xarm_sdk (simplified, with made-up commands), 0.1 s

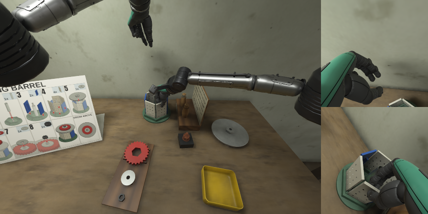R 593 -3 110, 5 4 -100, 87 49 6, 2, tips 15 37 124, 24 54 126, 7 54 125, -10 43 56, -22 41 51. L 694 49 367, 14 -21 -97, -89 -46 -3, 18, tips 15 -30 125, 24 -63 125, 6 -63 126, -10 -41 66, -21 -39 59. Base. Head 0 36. Camera 125 0 495, 76 0 -66, 0 -100 0
right.set_servo_cartesian([592.7, -3.1, 110.3, 176.5, -0.5, 119.2])
right.set_gripper_position(18)
right.move_thumb(15.3, 36.7, 124.0)
right.move_index(23.7, 53.7, 125.7)
right.move_middle(6.6, 53.7, 125.3)
right.move_ring(-10.3, 43.2, 56.1)
right.move_little(-21.9, 41.5, 50.8)
left.set_servo_cartesian([694.2, 48.8, 367.5, -178.3, -14.6, -63.1])
left.set_gripper_position(155)
left.move_thumb(14.6, -30.3, 124.7)
left.move_index(23.8, -62.8, 125.3)
left.move_middle(5.9, -62.9, 125.8)
left.move_ring(-9.6, -40.7, 66.3)
left.move_little(-21.2, -38.8, 59.3)
base.move(0.0, 0.0, 0.0)
head.move(-0.1, 36.0)

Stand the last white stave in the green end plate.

right.set_servo_cartesian([592.7, -3.1, 109.9, 176.5, -0.5, 119.2])
right.set_gripper_position(65)
right.move_thumb(15.3, 33.7, 124.1)
right.move_index(23.8, 57.0, 125.8)
right.move_middle(6.8, 57.0, 125.5)
right.move_ring(-10.4, 43.5, 55.9)
right.move_little(-21.4, 41.0, 51.3)
left.set_servo_cartesian([694.0, 49.0, 367.5, -178.3, -14.6, -63.1])
left.set_gripper_position(159)
left.move_thumb(14.6, -30.0, 124.7)
left.move_index(23.8, -62.4, 125.3)
left.move_ring(-9.6, -40.7, 66.4)
left.move_little(-20.7, -38.9, 58.9)
base.move(0.0, -0.2, 0.0)
